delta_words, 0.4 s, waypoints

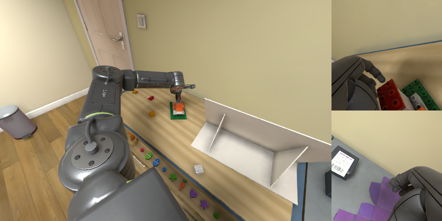R 569 234 -110, 0 100 0, 82 0 58, 81, tips 13 -10 103, 18 89 104, 3 90 105, -11 90 102, -24 88 86. L 76 470 640, 10 99 5, 5 4 -100, 38, tips 13 -6 97, 12 -77 100, 5 -37 56, -9 -35 49, -19 -34 45. Base. Head 55 42. Camera 572, 0 67 74, 100 0 0

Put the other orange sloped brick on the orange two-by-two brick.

R right 0 L right 1 up 29 near 2 tipnear 4 ccw 4 tipright 1 open 3t500504502i500501499m500500505r500501505l501501503 B500500500
